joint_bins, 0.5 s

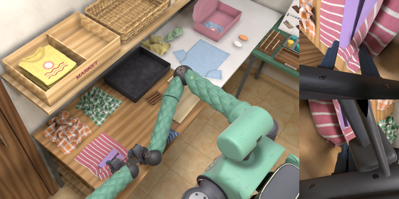R joints 81 14 -110 126 25 -98 25, 575 127 890, 74 4 -67, 67 4 74, 2. L joints 85 59 -120 137 12 -74 14, 612 249 854, 72 5 -69, -69 -5 -72, 40. Torso joints 697. Base. Camera -25 700 2474, 39 -46 -80, -73 -68 4

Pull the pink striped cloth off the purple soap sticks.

128 128 128 128 128 128 128 1 131 126 132 123 135 132 124 92 128 128 128 128
